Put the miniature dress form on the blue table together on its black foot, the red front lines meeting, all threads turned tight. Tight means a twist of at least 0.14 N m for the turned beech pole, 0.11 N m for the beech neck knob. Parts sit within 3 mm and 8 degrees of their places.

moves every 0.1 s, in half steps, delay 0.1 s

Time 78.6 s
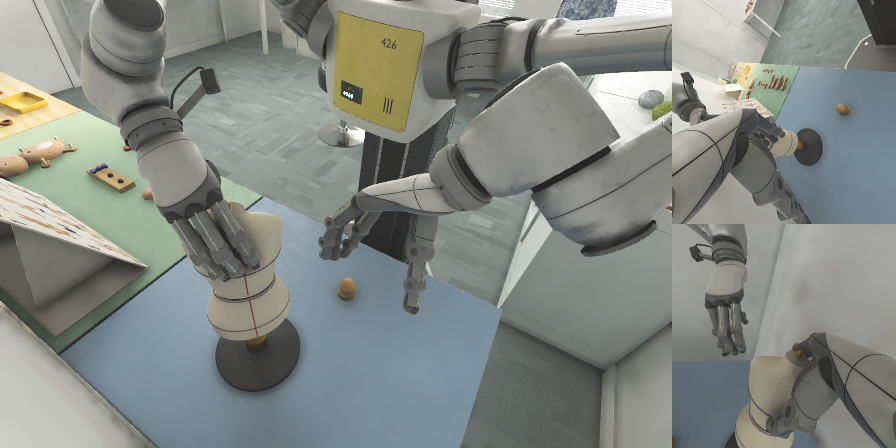C543 R476583330537593495538480410075t511505634i525596636m507597635r489595631e449497428 L519584321480592465568487428104t509509633i525388635m507388635r489388631e621516349

R501508504t499523499
R501506504t499523499
Rt499523498
Rt499523499
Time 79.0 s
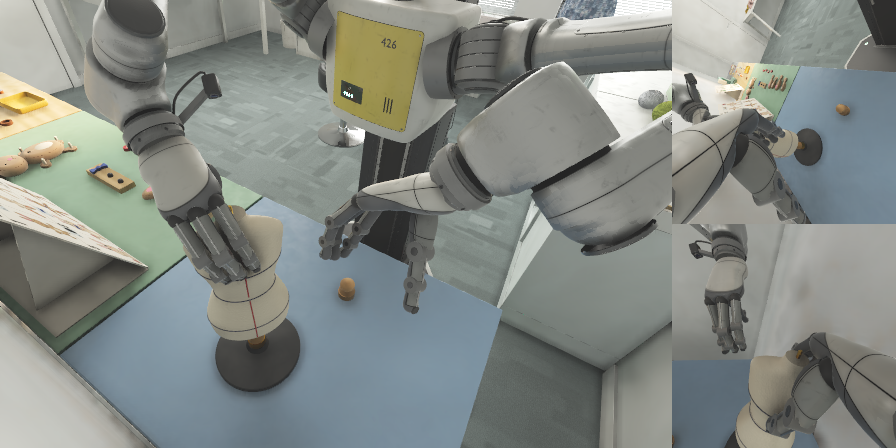C543 R476584330536593495538480410075t511506634i525596636m507597635r489595631e449498428 L519584321480591465568487428104t509509633i525388635m507388635r489388631e621516349

R500504502t499522499
Rt499520499i499490500m500492500r500497500
Rt499509500i500496500m500496500r500499500
R501502504t500499500i500501500m500501500r500501500
hold
Ri500501500m500501500r500501500
Rt500499500i500501500m500501500r500501500
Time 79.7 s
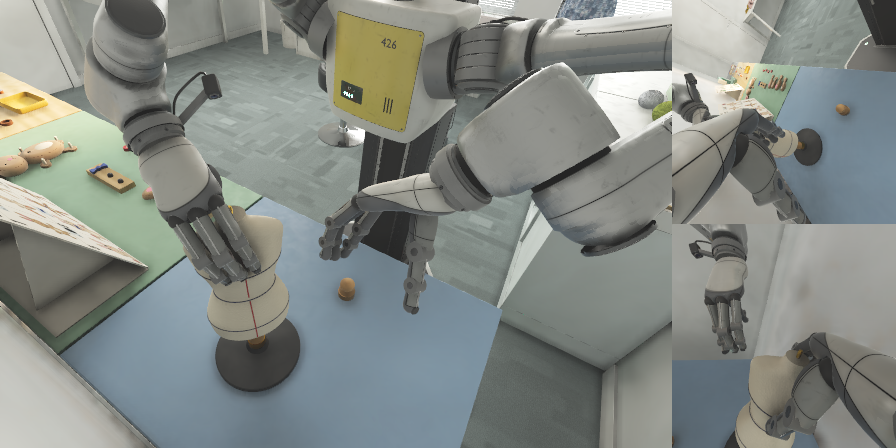C543 R476584330536593495538480410078t511504634i525597635m507599635r489596631e449498427 L519584321480592465568487428104t509509633i525388635m507388635r489388631e621516349

Rt500499500i500502500m500502500r500502500
Rt499494500i500506500m500506500r500506500
Rt499492500i500508500m500508500r500510500
Rt498491500i499507500m500509500r500510500
